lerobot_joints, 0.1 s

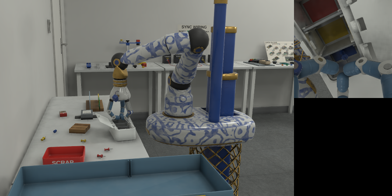R joints 89 -53 87 128 58 70 20, 375 129 54, 0 0 -100, 61 -79 0, 8, tips 0 -16 131, 9 5 132, -10 5 132. Torso joints 383. Base. Camera 594 1426 451, -25 -94 -22, -97 25 1
{"j1.pos": 89.4, "j2.pos": -52.8, "j3.pos": 87.5, "j4.pos": 127.6, "j5.pos": 57.8, "j6.pos": 69.7, "j7.pos": 20.2, "grip.pos": 6, "thumb_x.pos": 0.0, "thumb_y.pos": -15.6, "thumb_z.pos": 131.4, "index_x.pos": 8.6, "index_y.pos": 4.5, "index_z.pos": 131.9, "middle_x.pos": -9.5, "middle_y.pos": 5.2, "middle_z.pos": 131.9, "t1.pos": 382.7, "forward.pos": 0.0, "left.pos": 0.0, "turn_left.pos": 0.0}

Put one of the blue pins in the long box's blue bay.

{"j1.pos": 88.9, "j2.pos": -52.5, "j3.pos": 86.7, "j4.pos": 127.1, "j5.pos": 57.1, "j6.pos": 70.4, "j7.pos": 20.8, "grip.pos": 24, "thumb_x.pos": 0.0, "thumb_y.pos": -28.6, "thumb_z.pos": 132.4, "index_x.pos": 22.6, "index_y.pos": 13.5, "index_z.pos": 131.9, "middle_x.pos": -22.5, "middle_y.pos": 13.2, "middle_z.pos": 131.9, "t1.pos": 382.7, "forward.pos": -0.1, "left.pos": 0.0, "turn_left.pos": 0.0}
